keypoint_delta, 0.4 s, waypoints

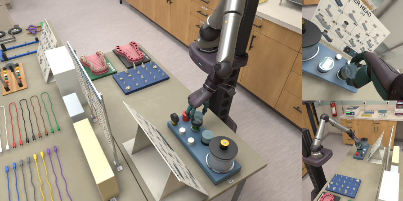R 177 783 743, 0 100 0, -90 0 -43, 45, tips 14 15 124, 24 75 125, 6 75 125, -10 43 56, -22 42 51. Base. Camera 923, -3 67 74, 100 5 0

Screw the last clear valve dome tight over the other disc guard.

R499506501487499493513499506t501522496i499488498m500490497r500500500l501499500 B500500500
